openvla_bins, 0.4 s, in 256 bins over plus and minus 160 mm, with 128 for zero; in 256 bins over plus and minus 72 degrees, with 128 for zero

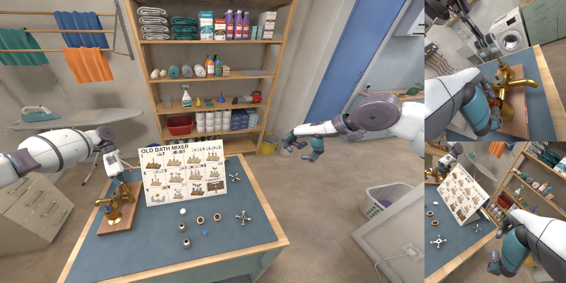R 334 54 561, -2 81 59, -60 -48 64, 18, tips 24 31 133, 26 85 135, 9 55 92. L -464 211 728, 2 80 60, -65 -45 61, 10, tips 24 -35 133, 27 -76 135, 9 -55 88. Base. Camera 707, 0 -81 -59

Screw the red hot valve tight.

128 128 128 128 128 128 39 128 128 128 128 128 128 128 128 128 128 129 126 128 181 167 22 127 140 132 126 116 133 128 128 130 128 128 128
